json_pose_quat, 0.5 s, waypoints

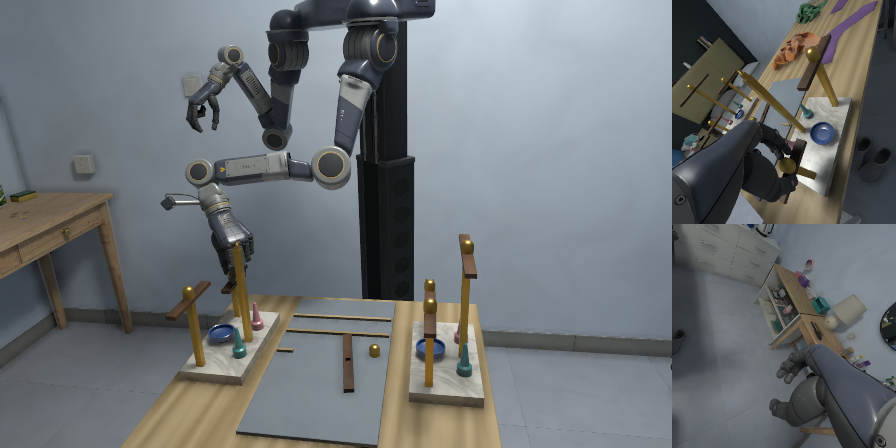R 332 -331 393, 0 0 -100, 100 0 0, 30, tips 15 24 125, 24 70 126, 7 69 125, -10 40 66, -21 39 59. L 488 201 135, 0 0 -100, 11 -99 0, 29, tips 15 -25 125, 23 -68 125, 6 -69 126, -10 -40 66, -22 -39 60. Base. Camera 803 1185 605, -49 -80 -34, -84 54 -5
{"right": {"position": [0.332, -0.331, 0.393], "rotation": [0.001, -0.708, -0.706, 0.002], "gripper": 0.030, "thumb": [0.015, 0.024, 0.125], "index": [0.024, 0.070, 0.126], "middle": [0.007, 0.069, 0.125], "ring": [-0.010, 0.040, 0.066], "little": [-0.021, 0.039, 0.059]}, "left": {"position": [0.488, 0.201, 0.135], "rotation": [0.001, -0.998, -0.056, -0.002], "gripper": 0.029, "thumb": [0.015, -0.025, 0.125], "index": [0.023, -0.068, 0.125], "middle": [0.006, -0.069, 0.126], "ring": [-0.010, -0.040, 0.066], "little": [-0.022, -0.039, 0.060]}, "base": [0.000, 0.000, 0.000]}

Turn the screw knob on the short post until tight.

{"right": {"position": [0.331, -0.330, 0.393], "index": [0.023, 0.070, 0.126], "middle": [0.006, 0.069, 0.125], "little": [-0.022, 0.039, 0.060]}, "left": {"position": [0.487, 0.201, 0.136], "rotation": [0.001, -0.988, -0.152, 0.001], "gripper": 0.027, "thumb": [0.015, -0.027, 0.125], "index": [0.023, -0.067, 0.125], "middle": [0.006, -0.067, 0.126], "little": [-0.021, -0.039, 0.059]}}
